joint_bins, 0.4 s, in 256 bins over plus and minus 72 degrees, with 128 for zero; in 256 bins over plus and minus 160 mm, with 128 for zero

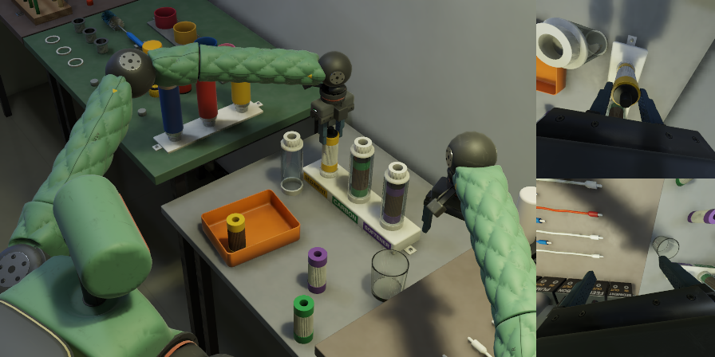R joints 154 69 -129 114 -63 102 -140, 591 -454 232, 0 0 -100, 0 100 0, 110. L joints 114 18 -114 73 -63 82 119, 920 32 73, -1 0 -100, 95 -32 -1, 44. Torso joints 508. Camera -467 -785 1292, 61 45 -65, 58 -81 -2

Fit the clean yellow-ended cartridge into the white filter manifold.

128 128 128 128 128 128 128 255 128 128 128 129 128 127 128 71 128
